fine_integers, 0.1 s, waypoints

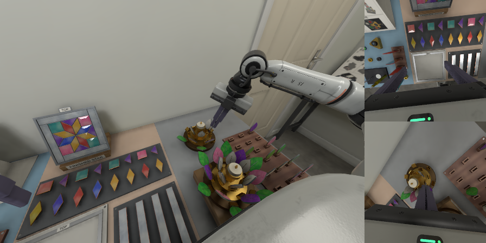R 431 -334 127, 21 13 -97, -81 -53 -25, 2. L 350 270 219, 0 0 -100, 0 -100 0, 128. Base. Camera 145 -37 478, 67 -33 -66, -44 -90 0
43100,-33393,12661,-25658,13813,-1860,219,35000,26959,21905,31416,18,1,12800,0,0,0

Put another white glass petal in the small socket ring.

43471,-32981,11929,-25409,14160,-1908,19,34952,26932,21861,31411,21,0,12800,11,5,-6
